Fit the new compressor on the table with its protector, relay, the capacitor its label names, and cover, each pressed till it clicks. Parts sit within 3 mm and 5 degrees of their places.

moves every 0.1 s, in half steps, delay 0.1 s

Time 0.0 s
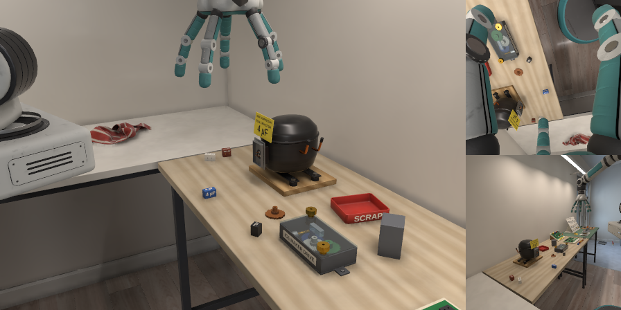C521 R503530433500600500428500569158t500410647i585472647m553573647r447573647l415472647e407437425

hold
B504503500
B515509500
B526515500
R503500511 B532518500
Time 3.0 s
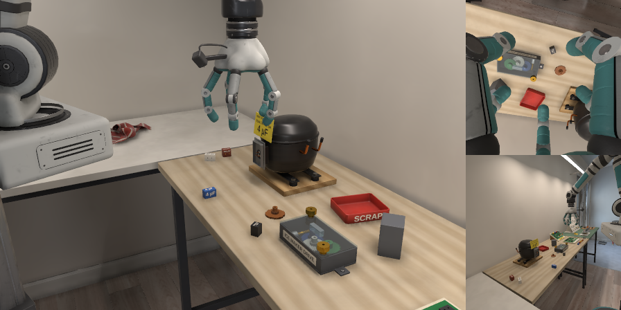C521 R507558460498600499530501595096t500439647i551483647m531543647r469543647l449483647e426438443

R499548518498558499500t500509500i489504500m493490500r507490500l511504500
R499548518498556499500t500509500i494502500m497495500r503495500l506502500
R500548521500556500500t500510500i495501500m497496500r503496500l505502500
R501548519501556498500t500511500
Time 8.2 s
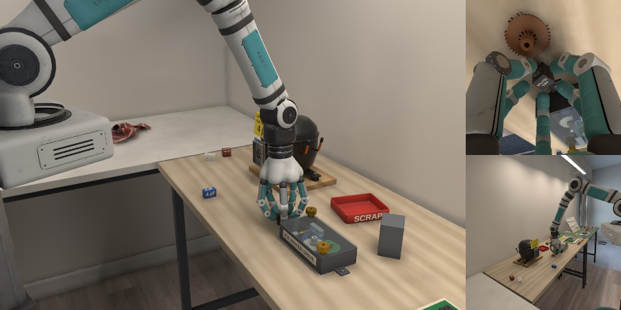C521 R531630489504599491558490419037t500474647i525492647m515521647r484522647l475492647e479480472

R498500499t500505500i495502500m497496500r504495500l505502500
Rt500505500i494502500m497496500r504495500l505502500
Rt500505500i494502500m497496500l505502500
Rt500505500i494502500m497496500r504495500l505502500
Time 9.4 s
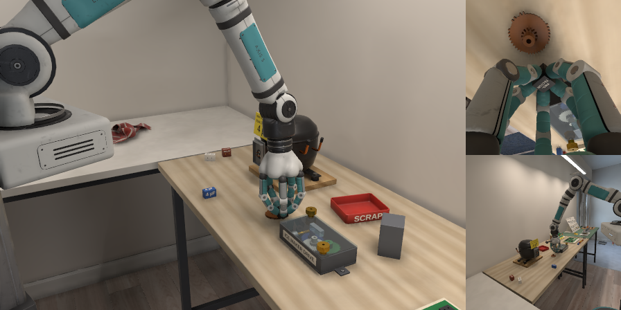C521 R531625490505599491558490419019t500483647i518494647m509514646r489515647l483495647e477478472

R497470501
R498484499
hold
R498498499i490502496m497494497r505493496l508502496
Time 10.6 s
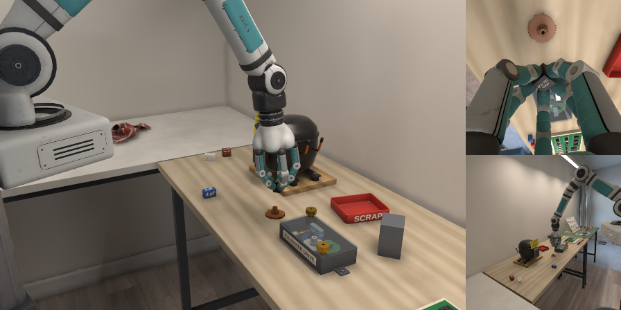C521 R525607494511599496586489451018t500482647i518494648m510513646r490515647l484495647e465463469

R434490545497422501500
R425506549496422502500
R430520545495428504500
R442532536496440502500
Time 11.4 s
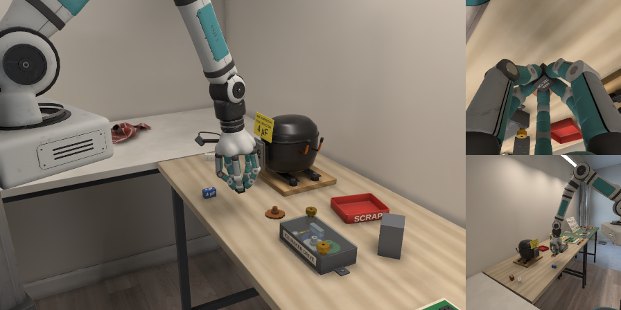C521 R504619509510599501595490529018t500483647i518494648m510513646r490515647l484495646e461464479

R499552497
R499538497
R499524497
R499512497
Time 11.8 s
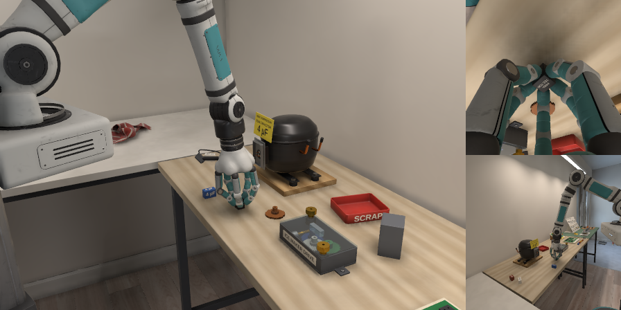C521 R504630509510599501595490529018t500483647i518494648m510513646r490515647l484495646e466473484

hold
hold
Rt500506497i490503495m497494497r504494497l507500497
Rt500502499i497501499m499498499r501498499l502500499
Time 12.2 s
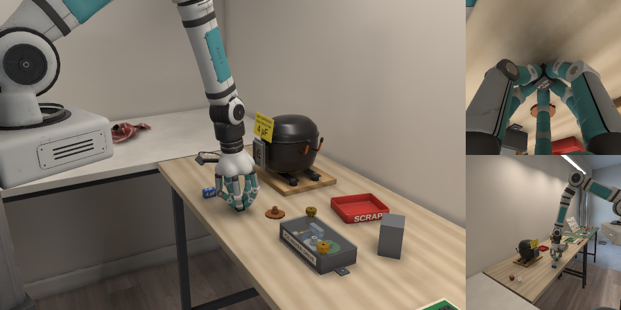C521 R504631509510599501595490529018t500483647i518494648m509513646r489515647l484495646e467474484

Rt500499500i501500500m501500500r500501500l499500500
Rm501500500
Rt500499500i501499500m501501500r500500499
Rt500499500i501499500r499501500l499499500
Rt500497500i503499500m502502500r498502500l497499500
Rt500493500i506498499m504505500r497505500l494498500
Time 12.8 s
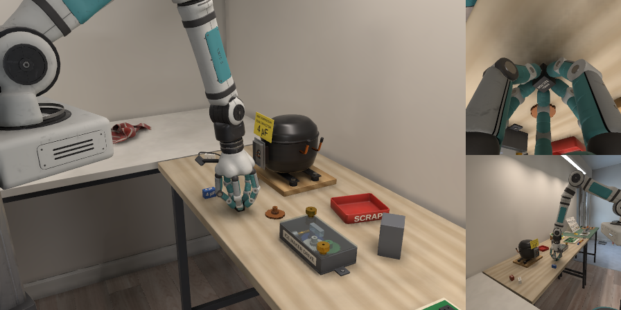C521 R504631509510599501595490529022t500481647i520494648m511515647r488517647l482495647e467474484

Rt500495500i504498499r498503500l495498500
Ri502499499
R501498498500498500500l499499500
R501498498498494503500t500497500i503499500m503503500r498503500l496498500
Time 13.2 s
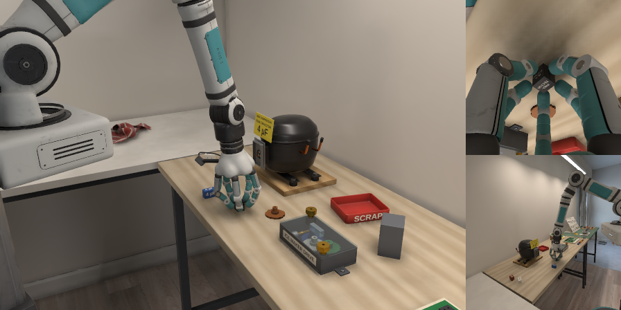C521 R504631509510599501595490529033t500475647i524492647m514519647r486520647l477493647e467474484

R500500500499490506500t500493500i506498500m504506500r496506500l493498500
R500500500498488508500t500490500i509497500m506508500r494508500l490497500
R498498499497486510500t500490500i510497500m506509500r493509500l490497500
R498498499498488511500
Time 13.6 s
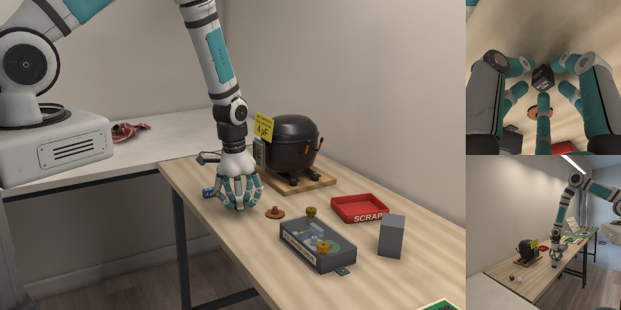C521 R504631509505600500593495537048t500467647i530490647m519526647r482526647l469490647e468475484

R499500497501490510500
hold
R501498498
R500498500500500500500
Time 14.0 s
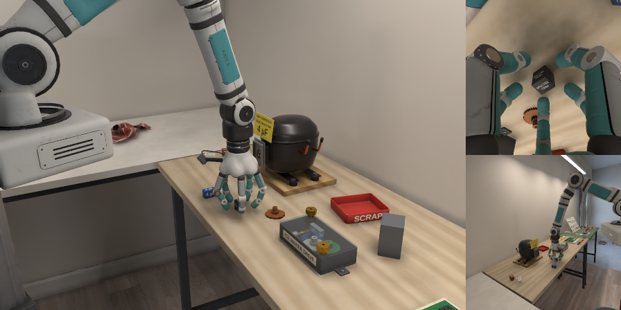C521 R504631509500600500591500542060t500462647i536488647m522531647r478531647l464489647e469476483

hold
R498498496
R484498491500494500500
R472498484500490500500
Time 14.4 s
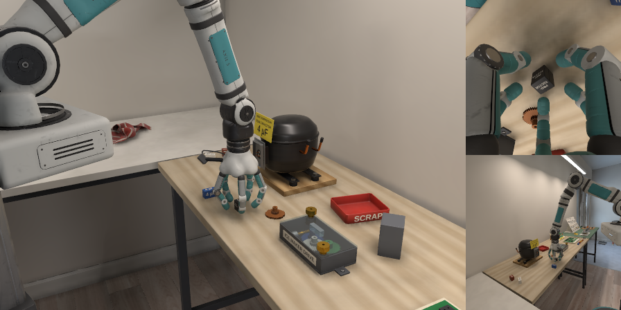C521 R504631509500600500591500542060t500462647i536488647m522531647r478531647l464488647e469476483

R466498482
R466500482t500502500i498501500m499498500r502498500l502500500
R479500488t500506500i495502500m497496500r504495500l505501500
R492502493t500509500i492503500m495493500r505492500l508503500
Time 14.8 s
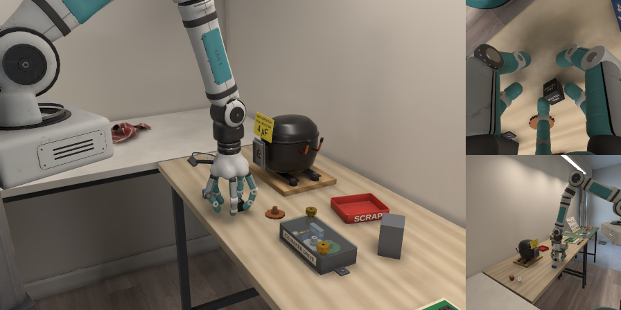C521 R497631506500600500589500546059t500463647i536488647m522530647r478531647l464488647e467474483

Rt500511500i490503500m494491500r506491500l510503500
Rt500506500i495501500m496494500r504495500l507502500
Rt500505500i494502500m500500499r501499499l505502500
Rt500501499i498501499m498499499r503498498l501501499
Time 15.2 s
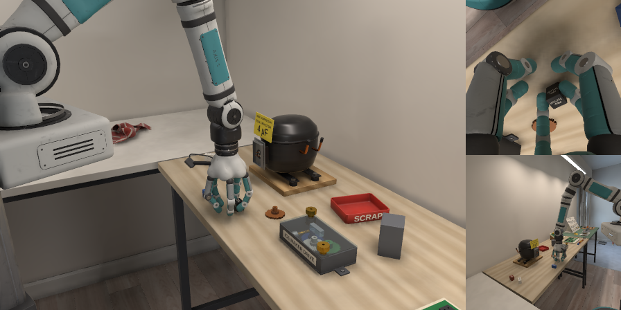C521 R496632505500600500589500546040t500474647i527491647m518523647r482523648l474491647e467474483

R498496499
R500486500i500500499r503498499
R499474497
R499464497
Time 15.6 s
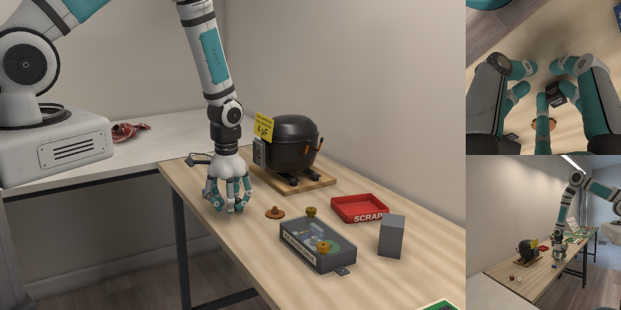C521 R496630505500600500589500546038t500475646i524492646m518523647r483522646l475492646e467473483

R499458497
R499460497
R499468497
R500482500
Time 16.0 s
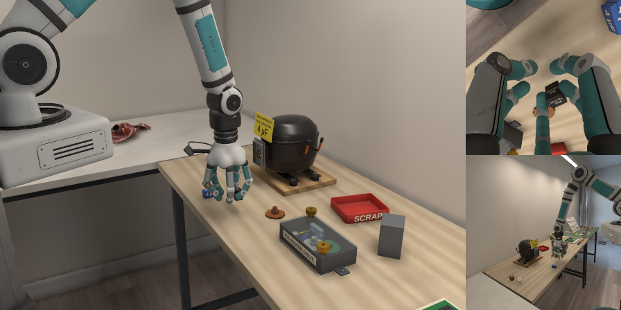C521 R496622505500600500589500546038t500475646i525492646m518522647r483521646l475492646e463467480

hold
hold
R499500497
hold
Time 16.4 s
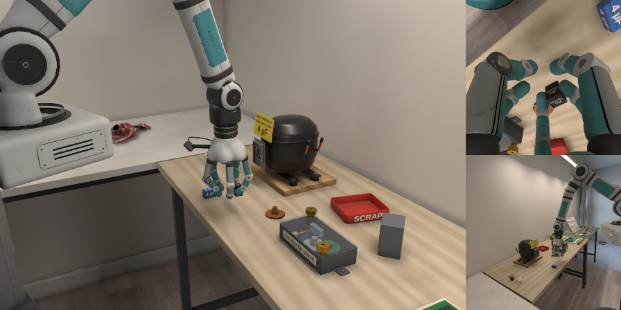C521 R496620505500600500589500546038t500475646i525492646m518522647r483521646l475492646e462465479

hold
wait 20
R498478499504502498500
R499458502507506495500t500501500i499500500m496498499r503498499l501500500
R498444515512508491500l502500500
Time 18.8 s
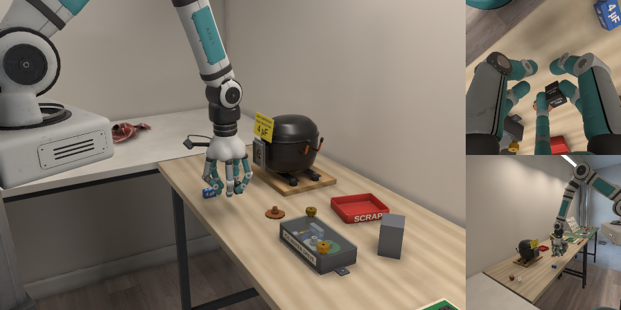C521 R496617506501600502589498545038t500475646i525492646m518522647r483521646l475492646e461464478

R499440534516506489500t500501500
R501440558519502488500m497498499
R501442577520500489500
R503448590521500487500
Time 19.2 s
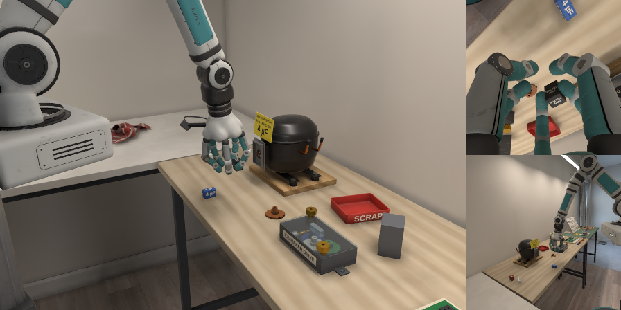C521 R497603518511598516590484541036t500476646i524492646m518521646r483520646l477492646e450454474

R505456594521500487500
R513464584519502488500
R522472569517504491500
R528482547513506494500
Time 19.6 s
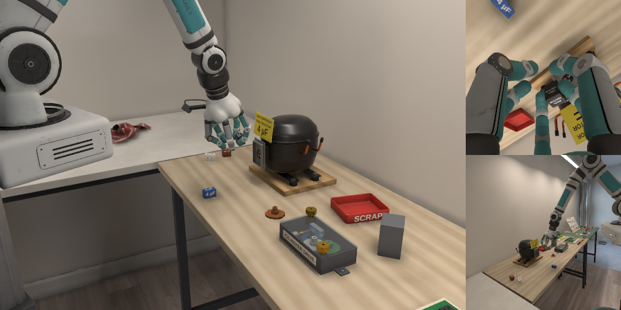C521 R499596536519594527588471537036t500476646i524492646m518521646r483520646l477492646e446453476

R526490527509506496500
R516494512506504497500
hold
hold
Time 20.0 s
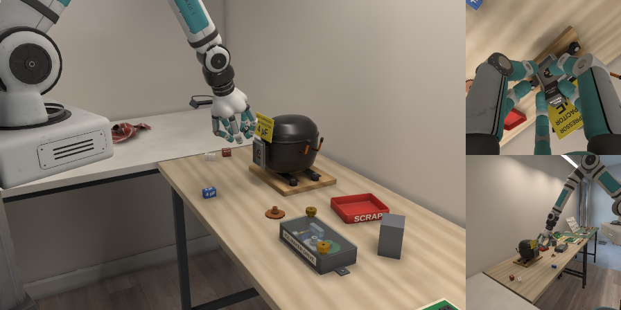C521 R504594542523592532589467532036t500476646i524492646m518521646r483520646l477492646e447455478

hold
hold
R508498502
R517500510502502501500
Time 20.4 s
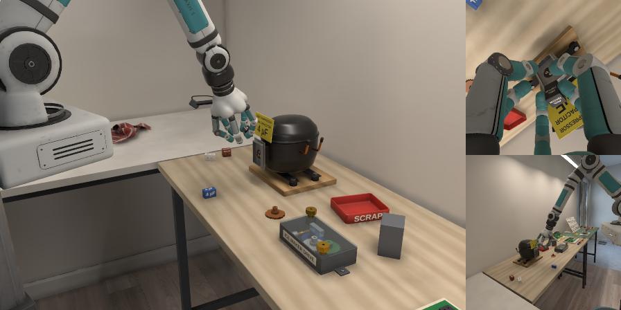C521 R504594542523592532589467532036t500476646i524492646m518521646r483520646l477492646e447454478

R522502513
R525504512500502500500
R525502512500502500500
R520500509502502501500
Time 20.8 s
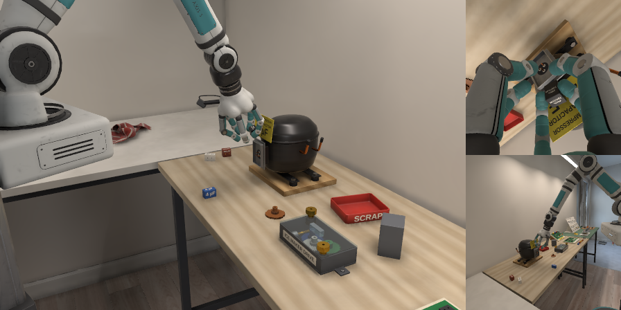C521 R509595545523592532589467531036t500476646i524492646m518521646r483520646l477492646e450457480

R516494505
R513488501
R510484499
R509486501
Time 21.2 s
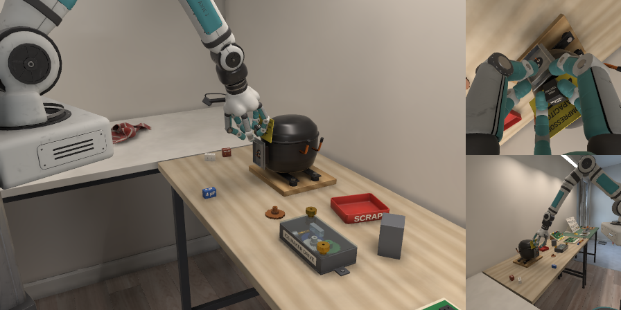C521 R512594547523592533590467530035t500476646i524492646m518520646r483520646l477492646e451458480

R505492499501502491500
R503498495503504483500
R501498498507506481500
R500498500512506484500
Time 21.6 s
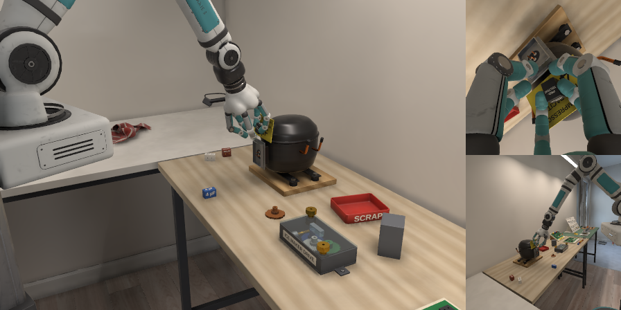C521 R514593547530589533587460528034t500476646i524492646m518519646r483519646l477492646e450457480

R497498501516504484500
R498500499514504485500
R499500497506504485500
R500500496503504483500
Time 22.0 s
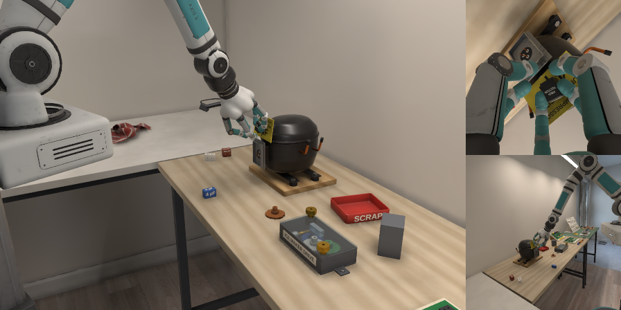C521 R514592547543581540582446520034t500476646i524492646m518519646r483519646l477492646e448457481

R502500497503504483500
R502502497507504481500
R501502498510506476500
R501502498512508472500
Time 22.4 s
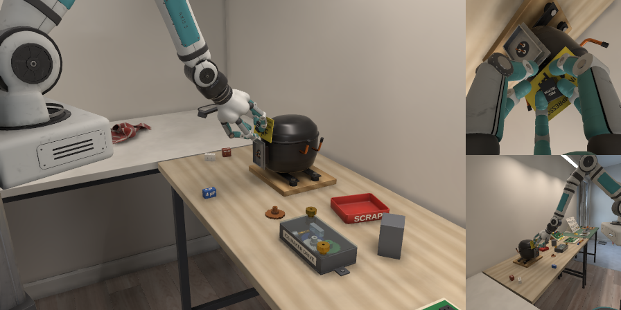C521 R514593547554573541575436516034t500476646i524492646m518519646r483519646l477492646e448458483

R501500498513508470500
R501500498513506470500
R503502499513508470500
R503500499509506480500
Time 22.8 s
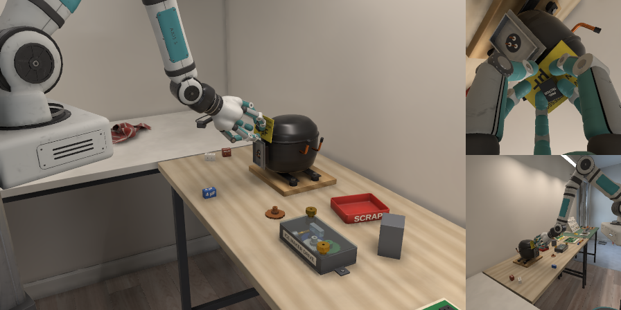C521 R515593548571555544560420505034t500476646i524492646m518519646r483519646l477492646e448462489

R501496498503502490500
R495498493498500496500
R485504489494498499500
R475512488489496496500
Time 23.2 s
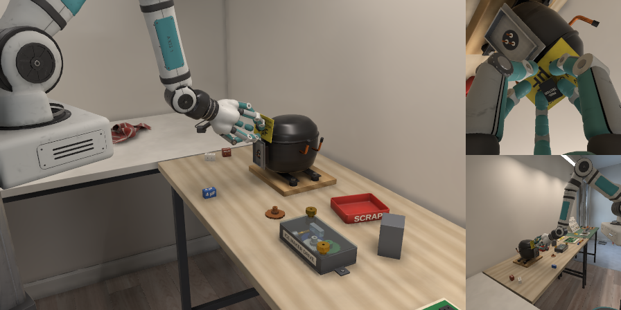C521 R514593547575550543554416504034t500476646i524492646m518519646r483519646l477492646e448465493

R468522484485496494500
R468534484482498494500
R473544487482498494500
R480550491484498495500
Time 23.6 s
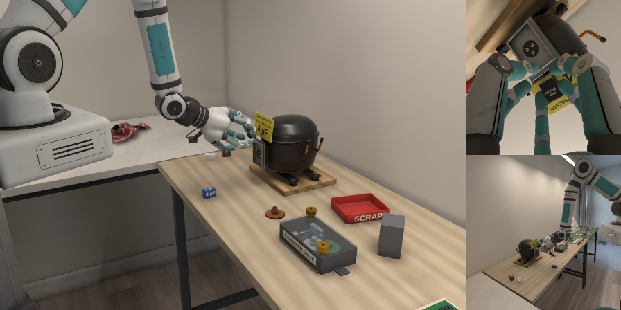C521 R508599544576551539550415515035t500476646i524492646m518519646r483519646l477492646e446468497

R491554492488498497500
R496546495494498499500
R499534497498500499500
R499518497
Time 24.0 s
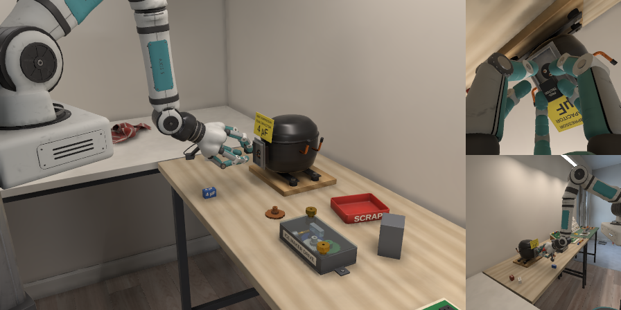C521 R506610543577553536548415522035t500476646i524492646m518520646r483519646l477492646e448476503

hold
hold
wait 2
R502498497
hold
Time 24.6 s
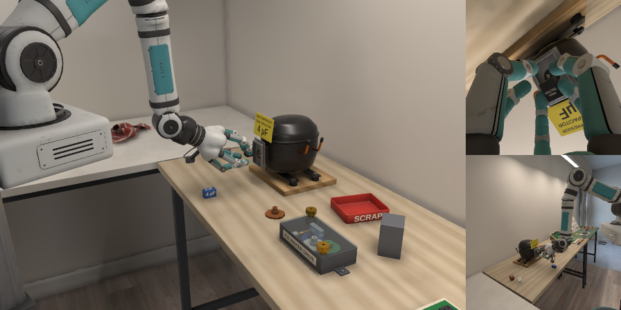C521 R506612543577553536548415522035t500476646i524492646m518520646r483519646l477492646e448479505

hold
R504498498
R509498501499500497500
R512498503
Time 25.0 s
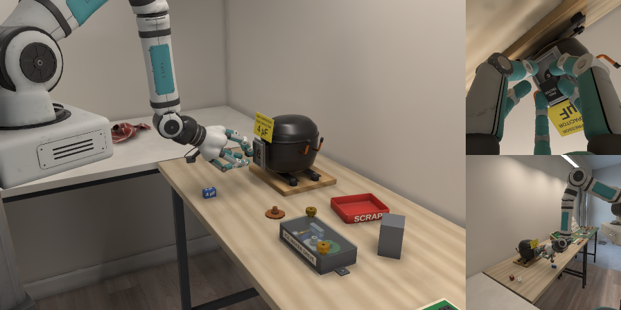C521 R507612544577552536548415522035t500476646i524492646m518520646r483519646l477492646e449479505

R512496503
R512496503
R512498503
R511498502
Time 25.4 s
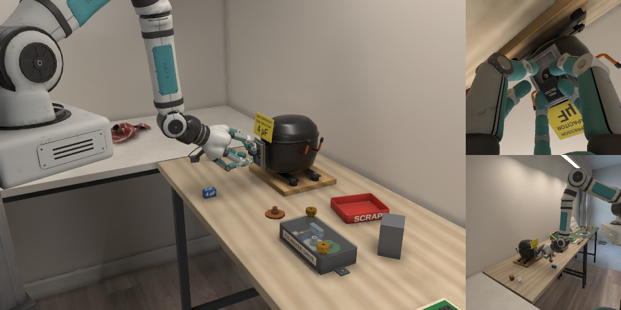C521 R510611545578552536547414522035t500476646i524492646m518520646r483519646l477492646e450479504

R511498502
R508498502
R506498501
hold
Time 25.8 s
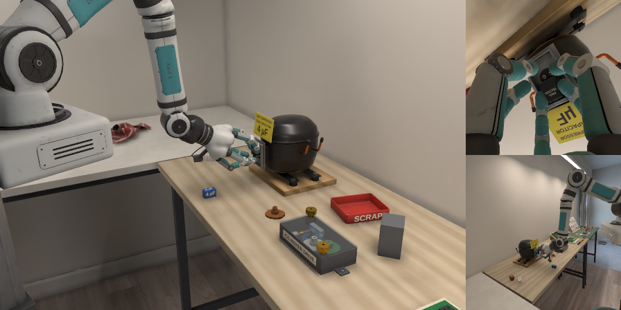C521 R512611546578552536547414522035t500476646i524492646m518519646r483519646l477492646e451480504

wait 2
Rt500497500i503499500m499503500r501503500l497499500
Rt500491501i508497501m502508501r497508501l491497501
Rt500487501i512496501m504511501r495511501l488496501
Rm505511501r495511501
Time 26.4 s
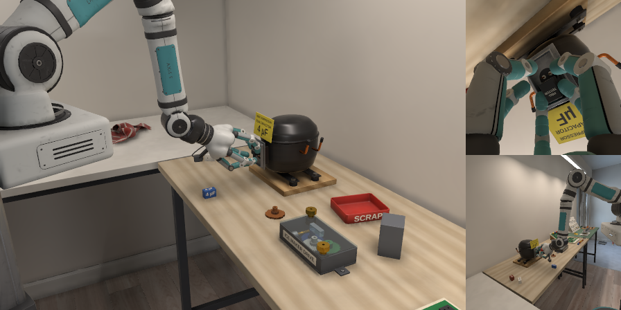C521 R512611546578552536547414522039t500472646i526491646m518521646r482521646l474491646e451480504

R503498499501500498500m505511501r495510501
Rm506511502r495510502
R504496500m506511502r494510502l499500500
Rm507511503r494510502
